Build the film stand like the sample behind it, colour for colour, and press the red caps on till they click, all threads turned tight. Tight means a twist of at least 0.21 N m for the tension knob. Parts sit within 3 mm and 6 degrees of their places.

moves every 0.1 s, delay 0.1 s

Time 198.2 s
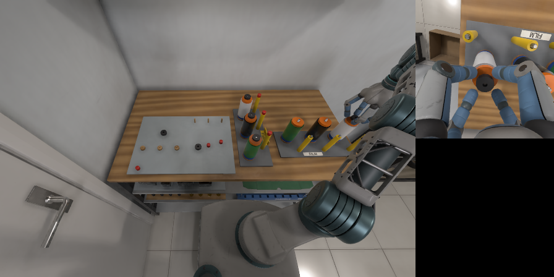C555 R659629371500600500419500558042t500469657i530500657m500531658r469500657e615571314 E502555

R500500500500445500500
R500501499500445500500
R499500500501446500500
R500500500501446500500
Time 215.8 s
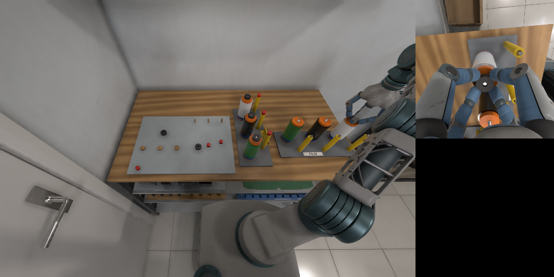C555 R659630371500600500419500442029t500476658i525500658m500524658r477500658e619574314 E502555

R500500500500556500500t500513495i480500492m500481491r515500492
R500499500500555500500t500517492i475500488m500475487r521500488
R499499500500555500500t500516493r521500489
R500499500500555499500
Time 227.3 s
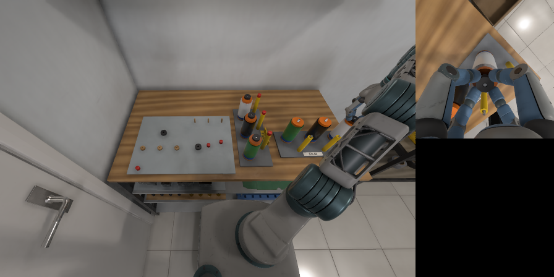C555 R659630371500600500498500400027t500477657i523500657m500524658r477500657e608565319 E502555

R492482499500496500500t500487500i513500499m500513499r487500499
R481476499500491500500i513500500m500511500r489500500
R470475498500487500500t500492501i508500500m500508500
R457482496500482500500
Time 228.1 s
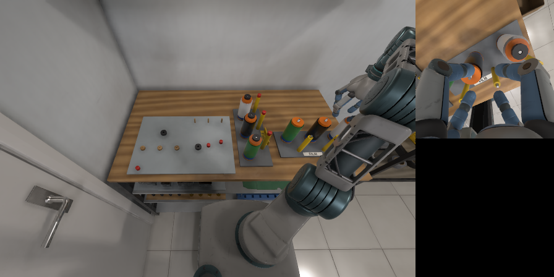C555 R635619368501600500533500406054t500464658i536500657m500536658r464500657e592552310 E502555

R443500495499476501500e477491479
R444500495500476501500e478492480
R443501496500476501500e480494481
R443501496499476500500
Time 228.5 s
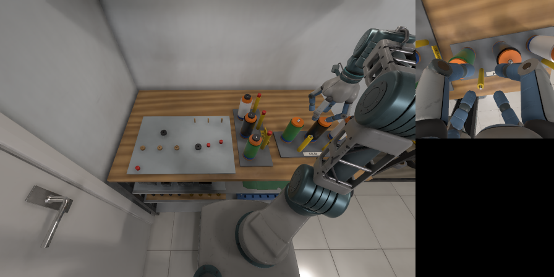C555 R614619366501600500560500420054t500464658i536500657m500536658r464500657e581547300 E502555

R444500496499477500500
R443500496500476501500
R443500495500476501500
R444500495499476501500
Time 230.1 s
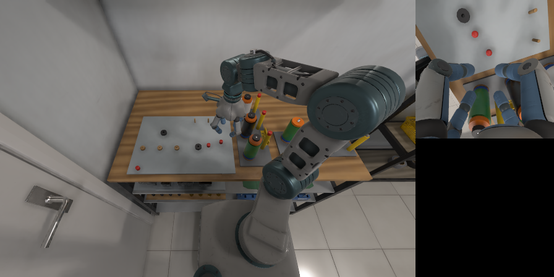C555 R521632357501600500590499543054t500464658i536500657m500536658r464500657e558546302 E502555

R453530496500480501500
R456528497501481501500
R461524497501483501500
R469519498500487500500
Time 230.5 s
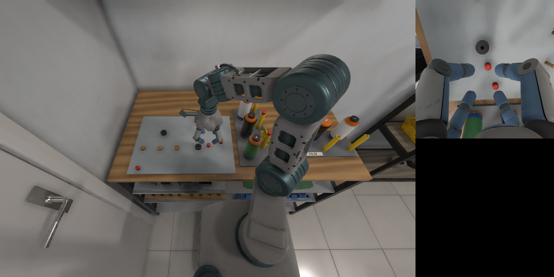C555 R499647355500600500571500570054t500464658i536500657m500536658r464500657e544547311 E502555

R478514499500491500500
R489507500
R497502499
R500499500500500501500
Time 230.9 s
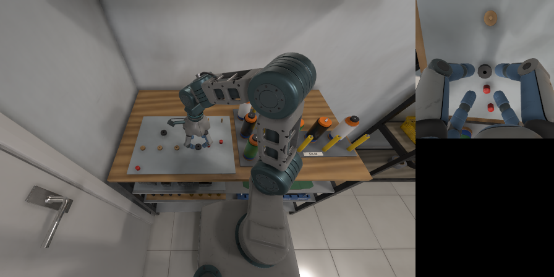C555 R489653355501600500561500580054t500464658i536500657m500536658r464500657e535549315 E502555

hold
hold
R501511500t500505500i496500500m500495500r504500500
R501521500
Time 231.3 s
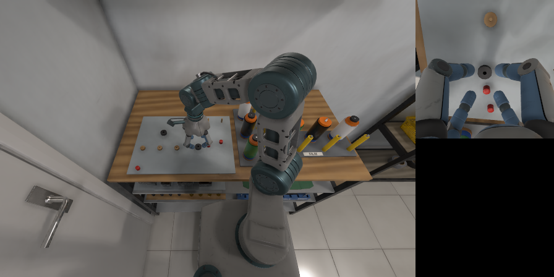C555 R489653355500600500560500580054t500464658i536500657m500536658r464500657e536549315 E502555

R500524500t500505500i496500500m500495500r504500500
R500519500t500505500i496500500m500495500r504500500
R500513500t500505500i496500500m500495500r504500500
R501509500t500505500i496500500m500495500r504500500
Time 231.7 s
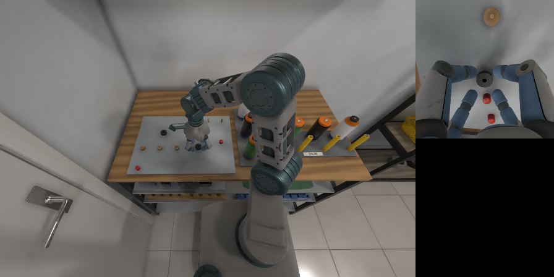C555 R489661355500600500561500580043t500470658i532500657m500531658r468500657e532551318 E502555

R500505500t500505500i496500500m500495500r504500500
Rt500505500i496500500m500495500r504500500
R500501500t500505500i496500500m500495500r504500500
Rt500506500i496500500m500495500r504500500
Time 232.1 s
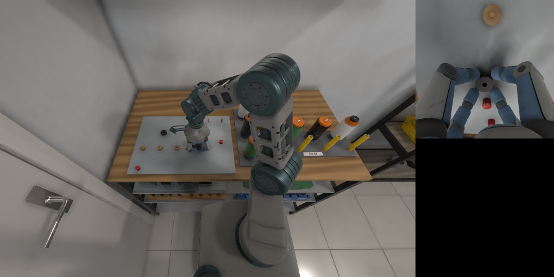C555 R489664355500600500561500580031t500476658i527500657m500525658r473500657e531552319 E502555

Rt500500499i496500500m500500499r504500500
Ri496500500m500500499r504500500
Ri496500500r499500500
R501496500t500506498i496500498m500492497r505500498
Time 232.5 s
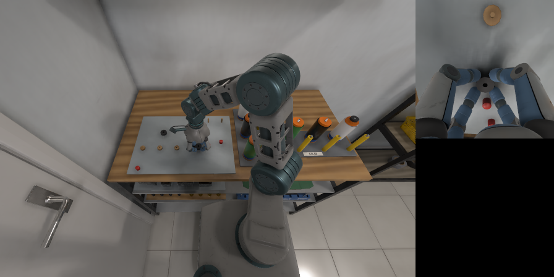C555 R489664355500600500561500580029t500477658i524500657m500525658r476500658e531552320 E502555

R501489500500499500500t500512496i487500494m500484494r513500494
R505479500500497500500t500513495i485500492m500481492r517500492
R512469501500493500500
R523464502500487500500
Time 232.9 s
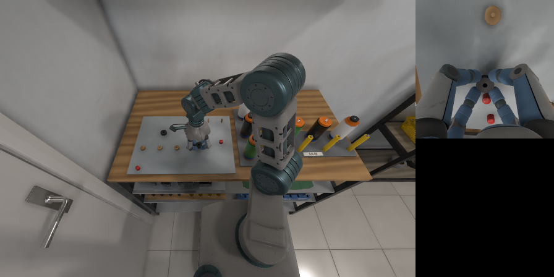C555 R490660355500600500559500581026t500479657i522500657m500524657r477500657e533550317 E502555

R534465504500481500500t500513495i484500492m500480491r517500492
R543467504500476500500t500514493i482500490m500478489r520500490
R548469505500473500500t500515493i480500490m500476488r522500489
R549471505500473499500
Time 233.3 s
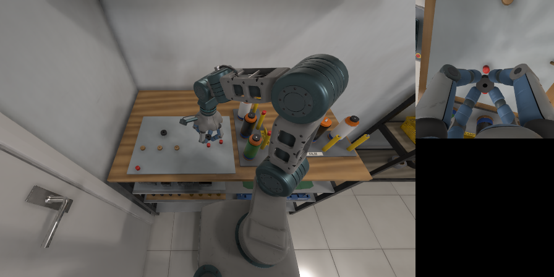C555 R503645356499600500536500593025t500479657i522500657m500523657r477500657e548547309 E502555

R548472505500473499500
R548472505499473499500
R549471505499473499500e526500484
R549473505500472499500
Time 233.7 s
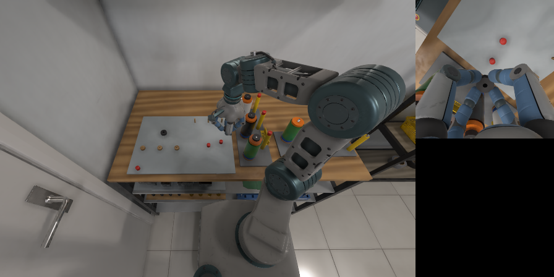C555 R523633358499600500497500600025t500479657i522500657m500523657r477500657e561546300 E502555

R551476505500471500500
R552482506500470499500
R554489506500469499500
R555495505500469499500
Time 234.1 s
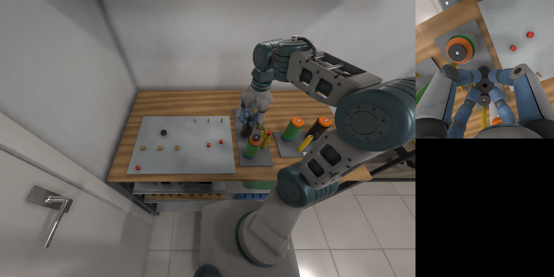C555 R545622361499600500457499590025t500479657i522500657m500523657r477500657e570546294 E502555

R556498505500468499500
R556499506500468499500
R556499506500468500500
R556500506500468500500
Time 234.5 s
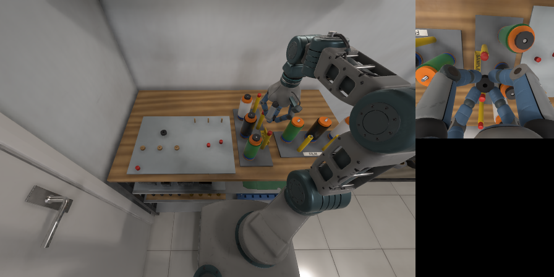C555 R568621363500600500421500561025t500479657i522500657m500523657r477500657e575546292 E502555

R556500506500468499500
R556499506501468499500
R556499506501468499500
R556499506501468499500
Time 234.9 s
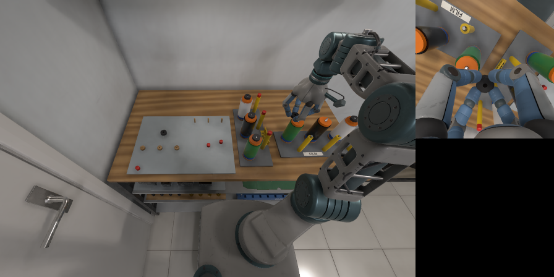C555 R592620366499600500402499519025t500479657i522500657m500523657r477500657e582547295 E502555

R555500506500468499500
R553501506500469499500
R549505505501472499500
R540508505501477499500t500516492i481501490m500475487r521501489
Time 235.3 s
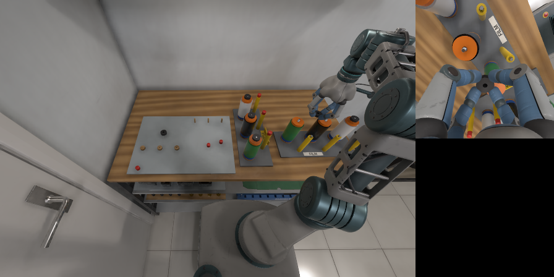C555 R616620368499600499404499473025t500479657i522500657m500523657r477500657e590551301 E502555

R529510504501483500500
R517508503500489500500
R507504501
hold
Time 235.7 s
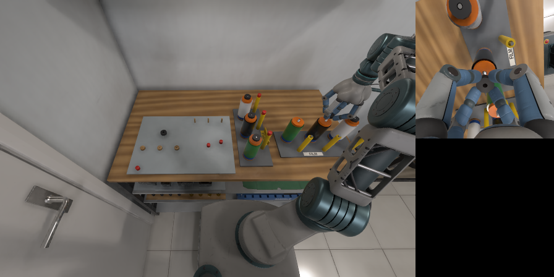C555 R628624370499600500413499450025t500479657i522500657m500523657r477500657e597555306 E502555

Ri481501490r521501489
Ri481501490r521501489
Ri481501491r521501490
Ri481501491r521501490
Ri481501491r521501490
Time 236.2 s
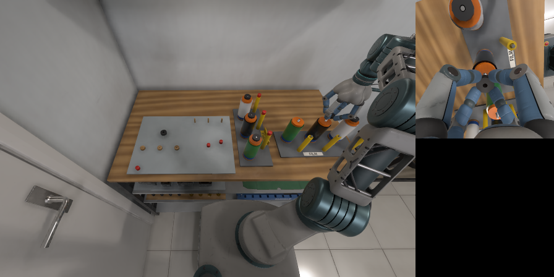C555 R629624370500600500414499449025t500479657i522500657m500523657r477500657e597555306 E502555

R499500501i481501490r520501489
Ri481501490r520501489
Ri481502490r520502489
Ri481502491r520502490
Ri481502491m501475487r520502490
R500500500500499500500i481502491m501475487r520502490
R500502500500493500500i481502491m501475487r520502490
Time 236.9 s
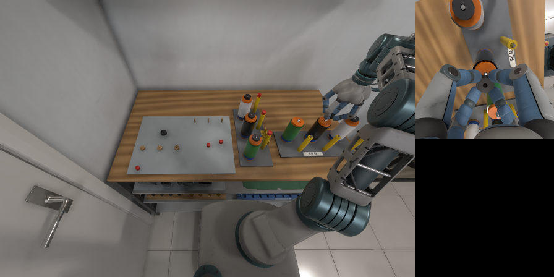C555 R629624370500600500414499449025t500479657i522500657m500523657r478500657e596555306 E502555

R501506500500487500500i481502491m501475487r520502490
R501511500500483500500i481502491m501475487r520502490
R500514500500483500500i481502491m501475487r520502490
R499510500501490500500i481502490m501475487r520502490
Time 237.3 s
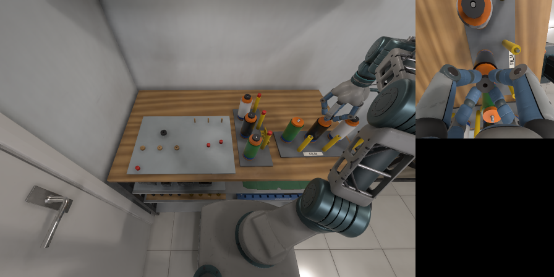C555 R629627370500600500424499435025t500479657i522500657m500523657r478500657e597555306 E502555

Ri481502490m501475487r520502490
Ri481502490m501475487r520502490
Ri482502491m501475487r520502490
Ri482502491m501475487r520502490
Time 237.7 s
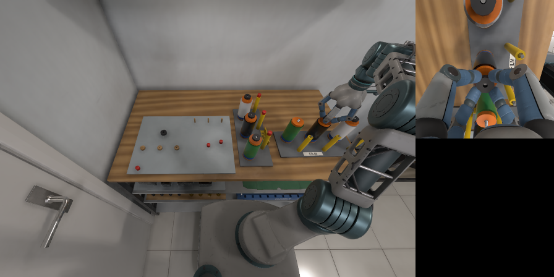C555 R629629370500600500430500429025t500480657i522500657m500523657r478500657e597555306 E502555

R500501500500512500500i482502491m501475487r520502490
R500501500500533500500i482502491m501475487r520502490e501500500
R500501500500549500500i482502491m501475487r520502490
R500501500500555500500i482502491m501475487r520502490
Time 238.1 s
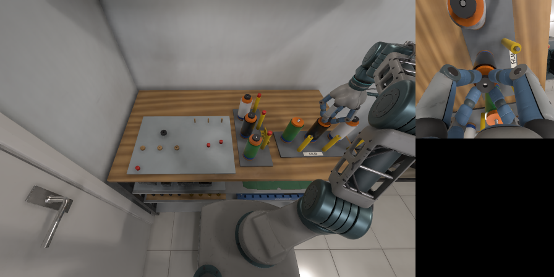C555 R629629370500600500412500453025t500480657i522500657m500523657r477500657e597555306 E502555

R500501500499556500500i482502491m501475487r520502490
R499501500499556500500i482502491m501475487r520502490
R499501500500556500500i482502491m501475487r520502490
R499501500500556500500i482502490m501475486r520502490
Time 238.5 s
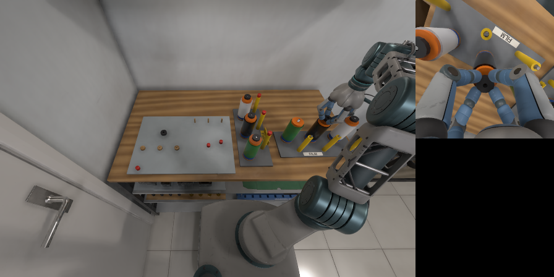C555 R629629370500600500405500530025t500479657i522500657m500523657r478500657e596554306 E502555

R499501500500556500500i482502490m501475486r520502490e498499501
R499501501500555500500i482503491m501475486r520503490
R499501501500555500500i482503491m501475487r520503490
R499501501500555500500i482503491m501475486r520503490
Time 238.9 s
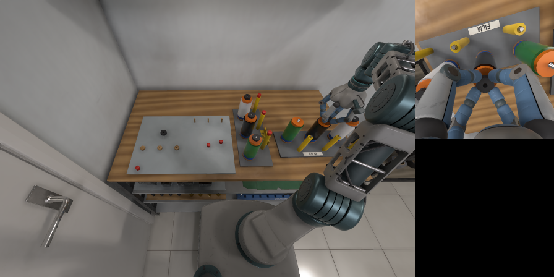C555 R629629370500600500456500590025t500479657i522500657m500523657r478500657e594553307 E502555

R499501501500555500500i482503491m501475486r520503490
R499501501500555500500i482503491m501475486r520503490
R499501501500555500500i482503491m501475486r520503490
R499501501500556500500i482503491m501475486r520503490
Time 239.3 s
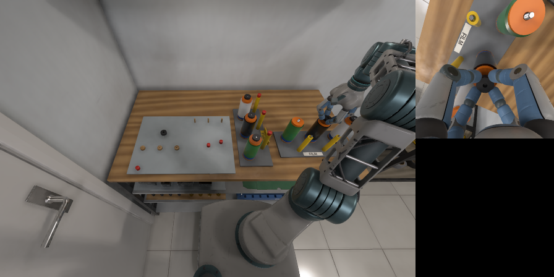C555 R629629370500600500533500594025t500479657i522500657m500523657r477500657e592552308 E502555

R499501501500556501500i482503491m501475486r520503490e498500503
R499501502500555501500i482503491m501475486r520503490
R499501502500555500500i482503491m501475486r520503490
R499501502500555500500t500517491i482503491m501475486r520503490
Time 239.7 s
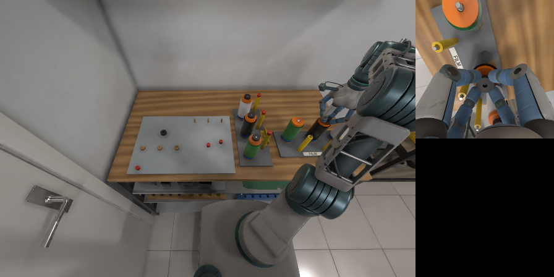C555 R628629370500600500591500541025t500479657i522500657m500523657r477500657e590552310 E502555

R500501501500555500500i483503491m501475486r520503490
R500501501500555500500i483503491m502475486r520503490
R500501502500555500500i482503491m502475486r520503490
R500501501500555500500i483503491m502474486r520503490e496499503
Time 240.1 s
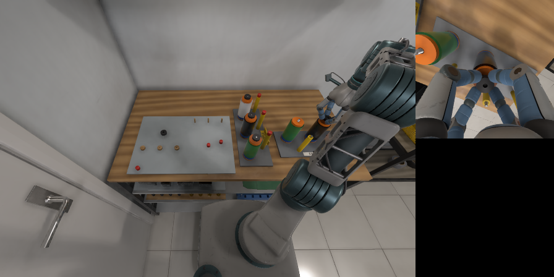C555 R628629370500600500596500473025t500480657i522500657m500523657r477500657e588551312 E502555

R500501501500555499500i483503492m502474486r520503490
R500501501500555499500i483503492m502474486r520503490
R500501501500555500500i483503492m502474486r520503490
R500501501500555500500i482503491m502474486r519503490
